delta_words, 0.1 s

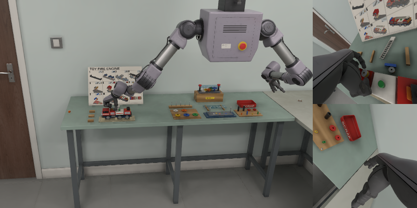R 897 742 2047, 63 76 -15, -14 30 94, 96, tips 15 -12 123, 26 105 124, 5 106 125, -16 106 122, -40 102 103. L -290 865 1925, 0 100 0, 77 0 -64, 16, tips 15 -25 108, 23 -68 110, 5 -44 74, -11 -40 66, -27 -38 59. Base. Camera 934, 1 39 92, 100 -2 0

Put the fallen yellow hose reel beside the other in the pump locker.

Rt500500500i500500500r500500500 L right 1 near 1 open 3t500502500i500498500m500500500r500500499l500500500
